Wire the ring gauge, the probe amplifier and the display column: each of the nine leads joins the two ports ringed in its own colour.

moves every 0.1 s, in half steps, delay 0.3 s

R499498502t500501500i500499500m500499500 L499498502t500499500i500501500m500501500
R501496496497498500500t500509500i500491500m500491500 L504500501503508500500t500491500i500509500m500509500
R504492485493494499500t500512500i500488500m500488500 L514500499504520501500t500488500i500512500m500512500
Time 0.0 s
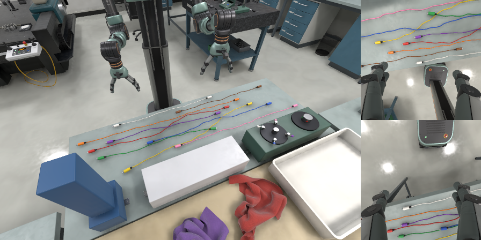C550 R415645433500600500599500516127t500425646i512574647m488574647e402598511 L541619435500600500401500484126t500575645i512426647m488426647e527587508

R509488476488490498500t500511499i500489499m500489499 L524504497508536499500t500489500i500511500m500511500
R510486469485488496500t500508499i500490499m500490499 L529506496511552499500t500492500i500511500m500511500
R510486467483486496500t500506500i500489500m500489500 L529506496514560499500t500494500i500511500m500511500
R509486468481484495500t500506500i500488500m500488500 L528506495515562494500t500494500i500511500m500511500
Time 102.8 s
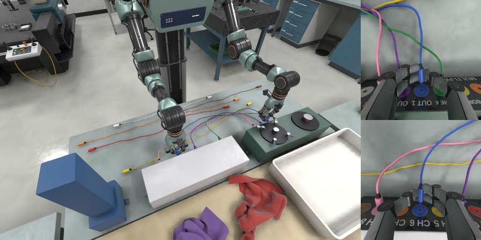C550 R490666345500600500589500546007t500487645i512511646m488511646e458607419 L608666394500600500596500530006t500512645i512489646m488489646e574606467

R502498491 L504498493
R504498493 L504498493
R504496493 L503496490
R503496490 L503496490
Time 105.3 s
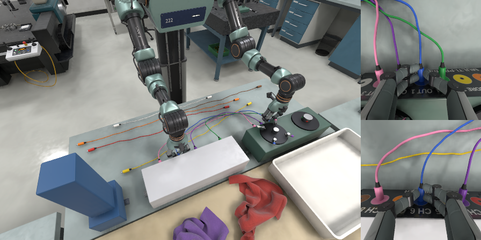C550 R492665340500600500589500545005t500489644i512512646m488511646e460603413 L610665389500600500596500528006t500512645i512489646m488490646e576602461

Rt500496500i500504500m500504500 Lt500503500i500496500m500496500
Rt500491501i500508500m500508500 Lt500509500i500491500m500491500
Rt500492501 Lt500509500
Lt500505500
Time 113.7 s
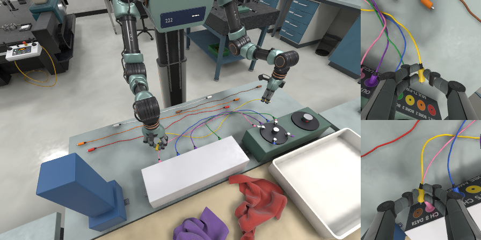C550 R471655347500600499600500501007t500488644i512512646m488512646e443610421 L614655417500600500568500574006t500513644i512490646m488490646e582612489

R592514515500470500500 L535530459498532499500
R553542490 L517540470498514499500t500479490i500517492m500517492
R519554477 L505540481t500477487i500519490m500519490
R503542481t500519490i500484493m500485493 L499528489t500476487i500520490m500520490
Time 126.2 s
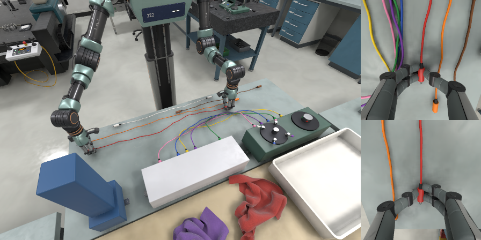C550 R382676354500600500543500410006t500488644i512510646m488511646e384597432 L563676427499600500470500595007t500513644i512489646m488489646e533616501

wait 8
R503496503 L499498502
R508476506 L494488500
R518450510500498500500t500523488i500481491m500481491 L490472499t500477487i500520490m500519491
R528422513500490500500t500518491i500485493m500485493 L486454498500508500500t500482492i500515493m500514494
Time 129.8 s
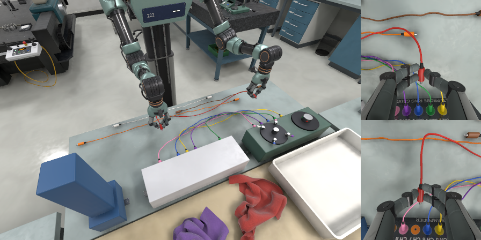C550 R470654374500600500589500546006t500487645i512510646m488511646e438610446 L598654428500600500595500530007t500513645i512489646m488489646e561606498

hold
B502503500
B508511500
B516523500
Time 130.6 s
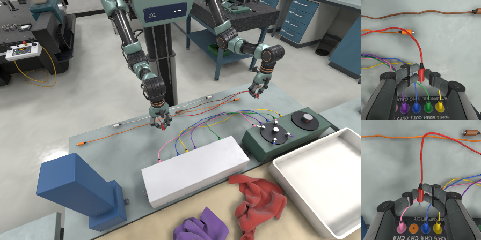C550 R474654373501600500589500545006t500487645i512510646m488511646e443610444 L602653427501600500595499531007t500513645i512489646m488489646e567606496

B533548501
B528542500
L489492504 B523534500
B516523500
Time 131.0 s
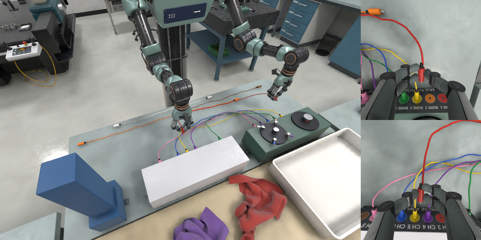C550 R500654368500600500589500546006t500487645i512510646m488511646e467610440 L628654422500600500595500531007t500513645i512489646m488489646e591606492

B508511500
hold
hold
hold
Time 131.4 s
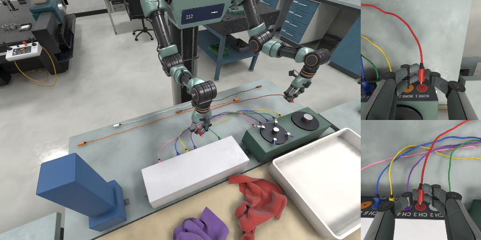C550 R518654365499600500589501546006t500487645i512510646m488511646e485610436 L646654419499600500595500531007t500513645i512489646m488489646e608607489

hold
hold
hold
hold
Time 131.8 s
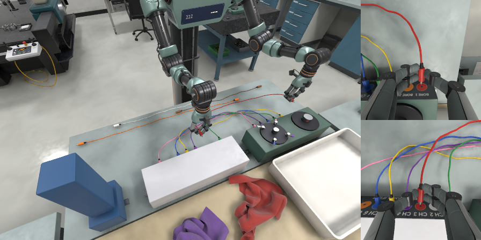C550 R517654365500600500589500546006t500487645i512510646m488511646e485610436 L645654419500600500595500531007t500513645i512489646m488489646e609607488

hold
hold
hold
hold
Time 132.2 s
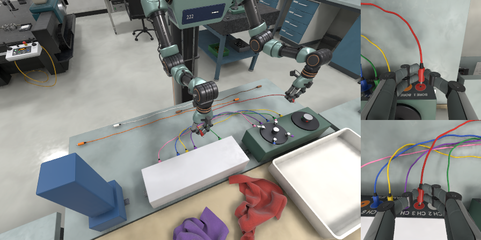C550 R519654364500600500589500546006t500487645i512510646m488511646e486610436 L647654418500600500595500531007t500513645i512489646m488489646e609606488

R505510488 L504508485500498500500
R507522477 L508520472500496500500
R506534474498498499500 L507536467500494500500
R504544477 L506544471498494499500
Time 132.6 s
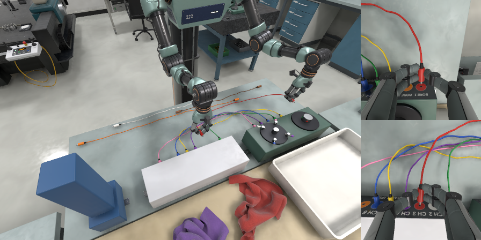C550 R518654364500600500589500546006t500487645i512510646m488511646e486610436 L646654419500600500595500531007t500513645i512489646m488489646e609606488

R503538484 L503538481498496499500t500480490i500516493m500515493
R501524493t500519491i500484492m500484493 L504526493t500477488i500519491m500517492
R500510500t500518491m500485493 L501512498t500478489i500518492m500516493
Rt500518492i500485493 Lt500482491i500515493m500514494
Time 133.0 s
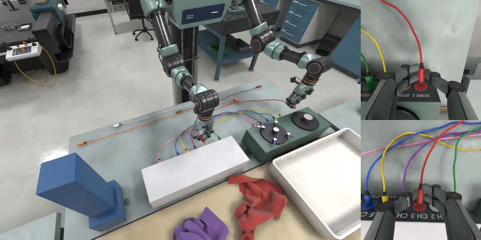C550 R520662359500600500589500546006t500487645i512510646m488511646e486608432 L648662412500600500594500534007t500513645i512489646m488489646e608604481

L497498503
hold
R498498499 L499498502
R501498493 L501496496
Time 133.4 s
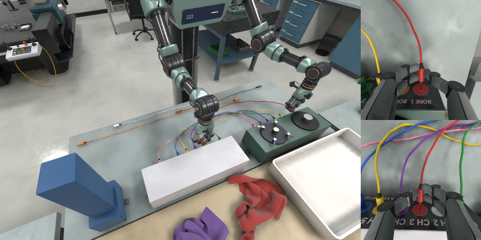C550 R520665358500600499589500546006t500487645i512510646m488511646e486607431 L649665411500600500594500535007t500513645i512489646m488489646e608603479

R503498490501498498500 L503496490
R503498490 L502496488
R502498491 L502496488
R502498491 L502498491
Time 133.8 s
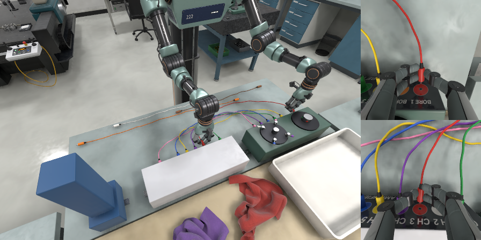C550 R520665358500600499589500546006t500487645i512510646m488510646e487607430 L649666411500600500594500535007t500513645i512489646m488489646e608602479

R502498491 L502496494
R502496491 L502496494
R503496490 L502496491
R506496484t500521490i500483492m500484493 L503496490
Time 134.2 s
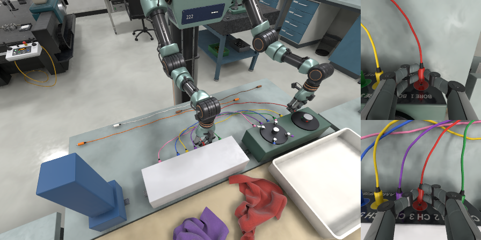C550 R522665355501600500588499547006t500487645i512510646m488510646e487605427 L650665408500600500594500535007t500513645i512489646m488489646e609600476

R505498481t500523487i500481490m500482491 L503496487t500479489i500518492m500516493
R507496480t500526485i500479489m500480490 L501498493t500476487i500520490m500518491
R507496480 L500498500t500474485i500522489m500521490
R508496478t500525486 L499498502
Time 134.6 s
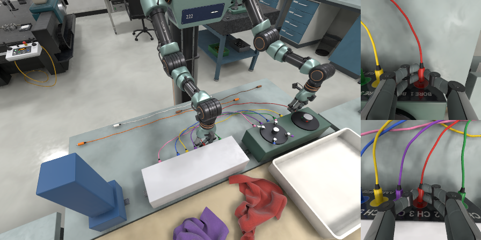C550 R522665353501600501588499547006t500487645i512510646m488510646e488602425 L650665407500600500594500535007t500513645i512489646m488489646e609598474

R509494474t500526485i500480490 Lm500520490
R509494474
R508496475
R504498483
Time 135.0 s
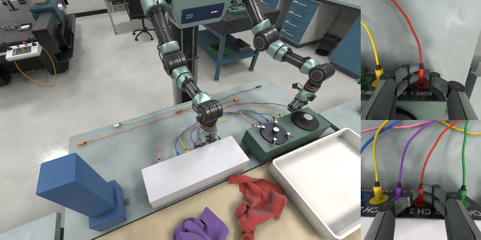C550 R523665352500600502588499547005t500488645i512510646m488510645e489600422 L650665407500600500594500535007t500513644i512489646m488489646e609598474

R501498493
R498498499
R497500503 Lt500480490i500518492m500516493
R499500504
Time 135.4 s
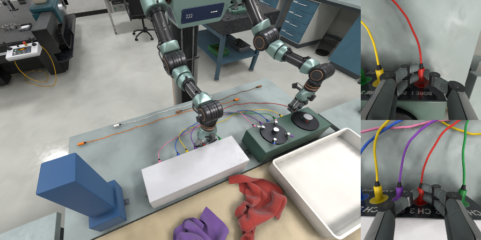C550 R523665352500600502588499547005t500488645i512510646m488510645e489600422 L650665407500600500594500535006t500513644i512489646m488490646e609598473

Lt500477488i500520490m500518491
Lt500475486i500523489m500520490
hold
Rt500520489i500485493m500485493 Lt500480490i500517492m500516493
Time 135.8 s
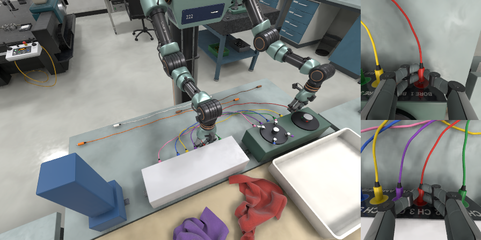C550 R523665352501600500588499547005t500488645i512510646m488510645e488602424 L650665407500600500594500535007t500513644i512489646m488489646e609599474

Rt500507497i500495498m500495498 Lt500493497i500506498m500505498
Rt500499500i500501500m500501500 Lt500501500i500499500m500499500
Rt500498500i500502500m500502500 Lt500502500i500498500m500498500
Rt500497500i500503500m500503500 Lt500503500i500497500m500497500
Rt500497500i500504500m500504500 Lt500503500i500497500m500497500
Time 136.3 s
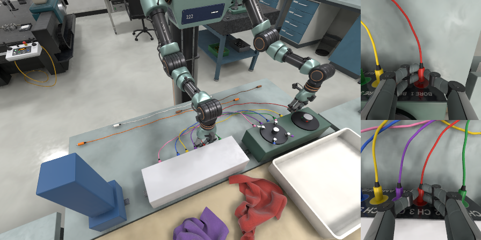C550 R523665352501600500588499547007t500487645i512511646m488511646e488603425 L650665407500600500594500535008t500514645i512488647m488489646e609599474

Rt500492500i500510500m500509500
Ri500508500 Lt500501500i500497500m500496500
Rm500506501 Lt500501500i500497500
Ri500502501
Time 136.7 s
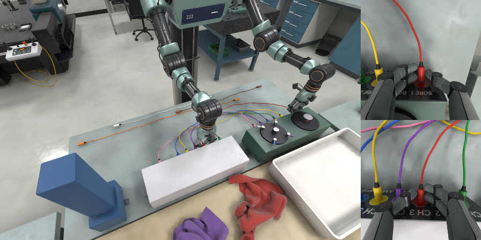C550 R522665353501600500588499547015t500483645i512514646m488515646e488603425 L651665406500600500594500535015t500517645i512485647m488485646e609599474

Lt500501501
L499502504500504500500t500501501
L499506507500510500500
hold
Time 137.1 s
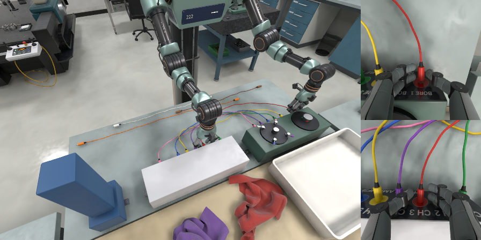C550 R522665353501600500588499547028t500477645i512521646m488522646e488603425 L651665406500600500594500535019t500518645i512482647m488482646e609599474

hold
hold
L497498503
Lt500495500i500505500m500504500
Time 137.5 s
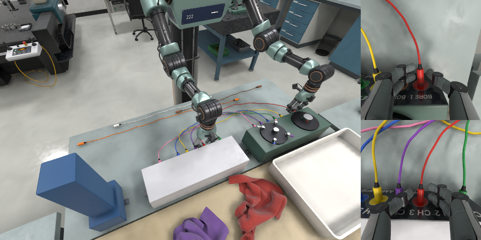C550 R523665353501600500588499547028t500477645i512522647m488522647e488603425 L651666407500600500595500531020t500519646i512482647m488482646e609599475

Lt500494500i500506500
Lt500494500i500506500m500504500
Lt500494500i500506500m500505500
Lt500499499i500501499
Lt500498499i500503499m500501500
Lt500486493i500512495m500509496
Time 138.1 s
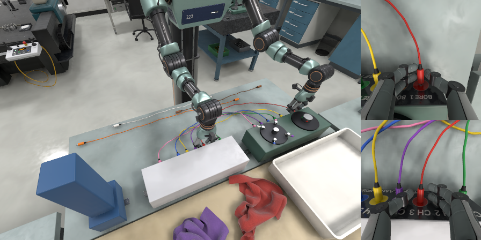C550 R523665353501600500588499547028t500477645i512522647m488522647e488603425 L651667407500600500595500531012t500514646i512486647m488485646e609599475

Lt500474486i500521490m500518491
L497496500t500468480i500527486m500524487
L501492496i500526487
L503490490
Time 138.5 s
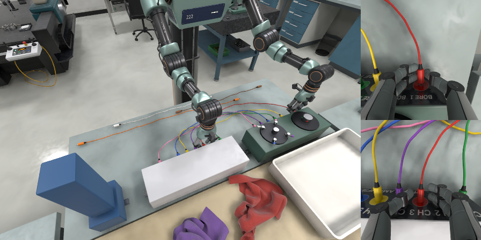C550 R522665353501600500588499547028t500477645i512522647m488522647e488603425 L651667407500600500595500531009t500513645i512487647m488487647e609599475

L504490485t500470482m500524488
L505490481t500471482
L508488475
L510488472
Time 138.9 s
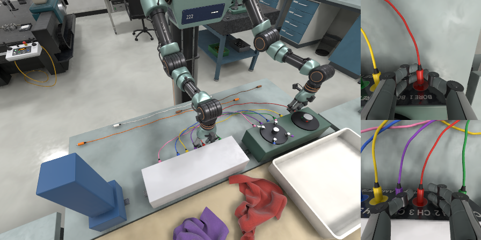C550 R523665353501600500588499547028t500477645i512522647m488522647e488603425 L651667407499600501595500531006t500511644i512488646m488488646e609598474

L509490474
L510486469
L512486463
L514486459
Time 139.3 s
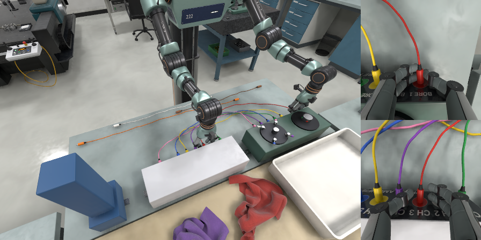C550 R523665353501600500588499547028t500477645i512522647m488522647e488603425 L651667406499600502595500531006t500511644i512488646m488488646e610595470

L514486459
hold
L510488469
L507488477
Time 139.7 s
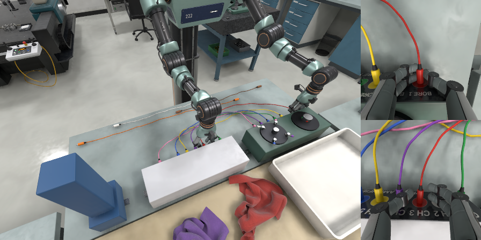C550 R522665354501600500588499547028t500477645i512522647m488522647e488602424 L652667405498600504595501531006t500510644i512488647m488488646e611592467

L503488484493500496500
L499490492
L497490497
L494490500
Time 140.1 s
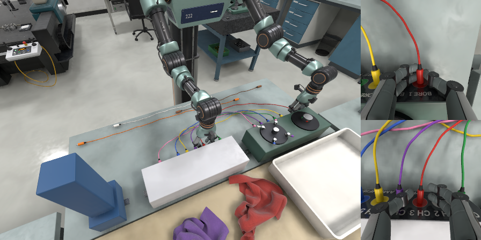C550 R522665353501600500588499547028t500477645i512522647m488522647e488602424 L652667406499600503595500531006t500511644i512488647m488488646e610594469

L494492500
hold
hold
Lt500484492i500513494m500512495
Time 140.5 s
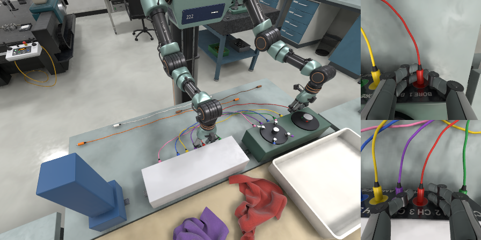C550 R523665352501600500588499547028t500477645i512522647m488522647e488602424 L651667406500600501595500530006t500511644i512488647m488488646e609598473

Lt500500499i500501500m500501500
L496492502t500501500i500499500m500499500
Lt500502500i500497500m500497500
Lt500502500i500496500m500496500
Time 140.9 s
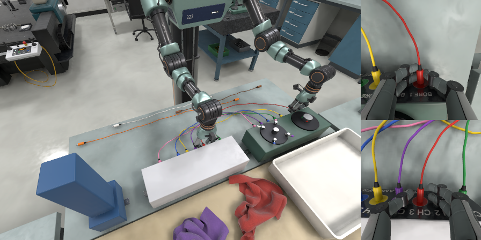C550 R523665352501600500588499547028t500477645i512522647m488522647e488603425 L651667406500600500595500530006t500511644i512488647m488488646e609598473

Lt500507500i500491500m500492500
Lt500509500m500494500
Lt500506500i500495500
Lm500498500
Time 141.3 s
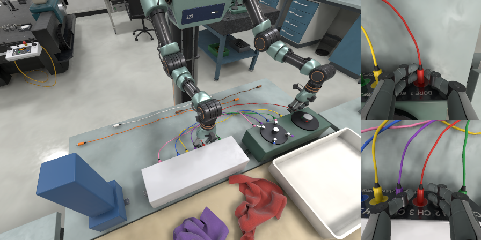C550 R522665353501600500588499547028t500477645i512522647m488522647e488603425 L651666406500600500595500530013t500515645i512485647m488485647e609598474

hold
R496486507 L497494503
R493466515 L498488506
R482452534 L495480509
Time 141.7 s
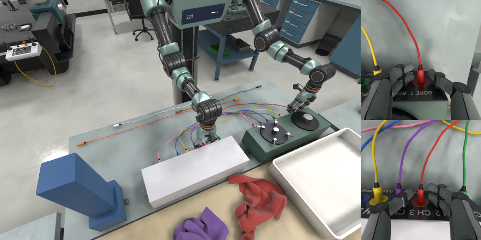C550 R523665353501600500588499547028t500477645i512522647m488522647e488603425 L651666406500600500595500530027t500523645i512478647m488479647e609598474

R465444560 L494472513
R438456558500504500500 L492468519500498500500
R403476531502508501500 L489468525500492500500
R381494504502522501500 L487472525500480500500
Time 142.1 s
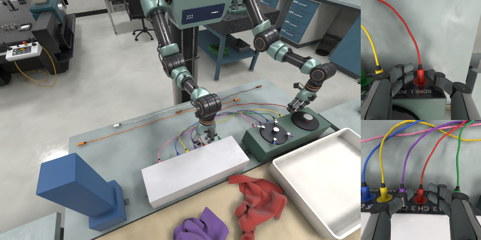C550 R522661354501600500588499547028t500477645i512522647m488522647e487606429 L651665406500600500595500530027t500523645i512478647m488478647e609599475

R380502488500538500500 L487478525500464500500
R381504483500552500500 L484482528500450500500
R379504485500562500500 L481486531500440500500
R380504488500568500500 L479490532500436503500
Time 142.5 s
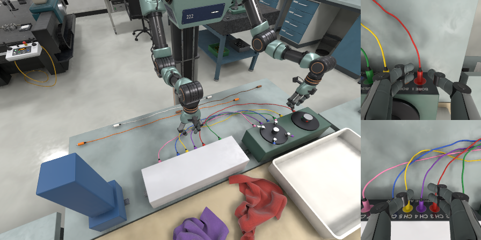C550 R502653363500600499592500540028t500477645i512522647m488522647e472612435 L649658411500600500593500537027t500523645i512478647m488478647e609603480

R387502486500568500500 L478492529499436502500
R391502487500568500500 L477496525500436500500
R397502486500568500500 L475498523500436500500
R397502486500568500500 L475500521500436500500
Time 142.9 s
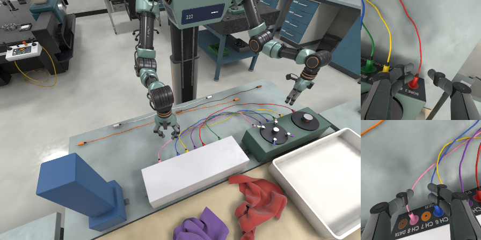C550 R477655359500600499600500497028t500477645i512522647m488522647e448610433 L645655417500600500570500572027t500523645i512478647m488478647e608607487

R392502485500568500500 L472504521499436502500
R385504487500568500500 L469504521500434503500
R384502486500566500500 L468504520502436501500
R385502487500560500500 L469504518500444500500
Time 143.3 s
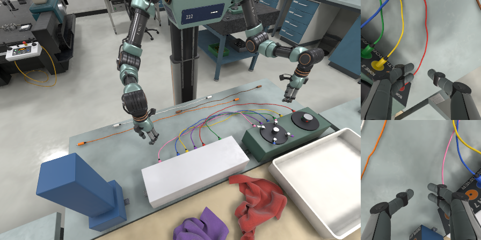C550 R454655355500600499586500449028t500477645i512522647m488522647e430603431 L640655422501600500528500596027t500523645i512478647m488478647e605610493

R391502487500552500500 L472506518500452500500
R410502489500536500500 L479504516500466500500
R431500492499520502500 L484504513500480500500
R459498496 L489502509
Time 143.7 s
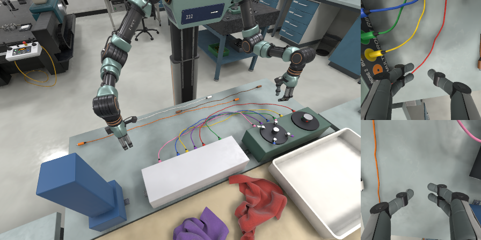C550 R431656351500600500555500417028t500477645i512522647m488522647e417593430 L634656425500600500487500599027t500523645i512478647m488478647e601613497

hold
R497498503
R502498504500500500500
hold
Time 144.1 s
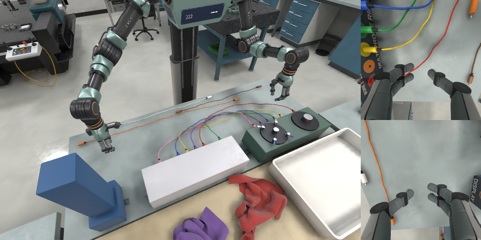C550 R413657348500600500534500406028t500477645i512522647m488522647e414588428 L629657428501600500465500594027t500523645i512478647m488478647e598615500

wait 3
R503496503 L503500503
hold
R503496503
hold
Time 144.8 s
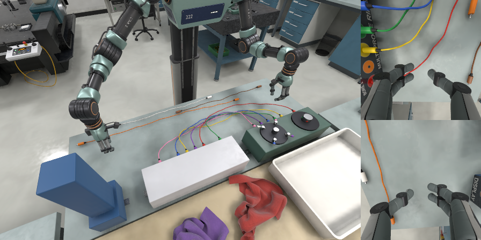C550 R412657349500600500535500406028t500477645i512522647m488522647e414588428 L629657428500600500466500594027t500523645i512478647m488478647e598615500

hold
hold
B495494500
L502498504 B486485500
B475474501
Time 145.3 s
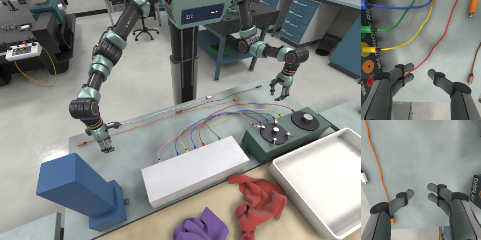C550 R413657348500600500535500406028t500477645i512522647m488522647e414588428 L629657428500600500466500594027t500523645i512478647m488478647e598615500

B467465501
B462459500
B460457500
B460457501
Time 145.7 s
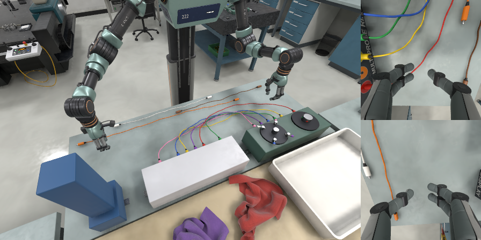C550 R407657351499600500535500406028t500477645i512522647m488522647e406588431 L624658430500600500465500594027t500523645i512478647m488478647e591615503

B464461501
B470467501
B478476500
B487486500
